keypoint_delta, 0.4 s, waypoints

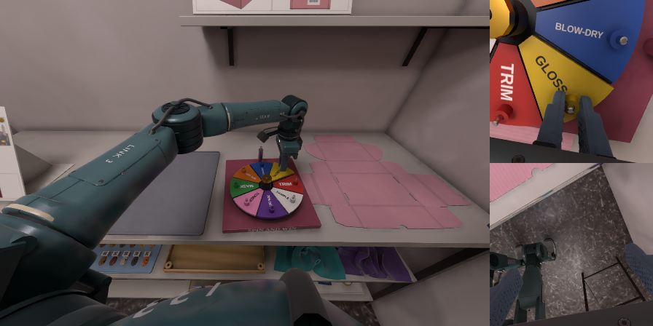R 471 248 118, 0 100 0, 96 0 -27, 110. L 134 383 441, 1 100 0, -2 0 100, 15. Base. Head 16 40. Camera 1300, 0 64 77, 100 0 0

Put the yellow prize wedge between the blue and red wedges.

R500500500 L500508500500499485500499515 B500500500
